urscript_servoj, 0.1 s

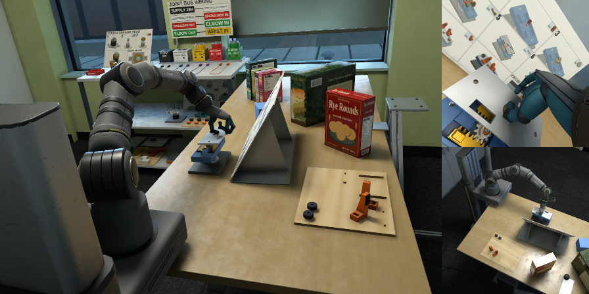R joints -22 53 -34 65 -10 67 94, 592 -76 116, 1 2 -100, 1 -100 -2, 12, tips 15 21 91, 14 55 92, 5 37 53. Torso joints 469. Base. Camera -482 -437 586, 86 30 -41, 29 -95 -9
servoj([-0.3802, 0.9277, -0.5916, 1.1271, -0.1800, 1.1700, 1.6392])
rq_move(217)
set_thumb([0.015, 0.021, 0.091])
set_index([0.014, 0.055, 0.092])
set_middle([0.005, 0.037, 0.053])
set_torso([0.469])
set_base([0.000, 0.000, 0.0000])

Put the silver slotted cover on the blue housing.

servoj([-0.3800, 0.9263, -0.5912, 1.1271, -0.1794, 1.1710, 1.6384])
rq_move(255)
set_thumb([0.014, 0.033, 0.085])
set_index([0.016, 0.044, 0.086])
set_middle([0.005, 0.037, 0.052])
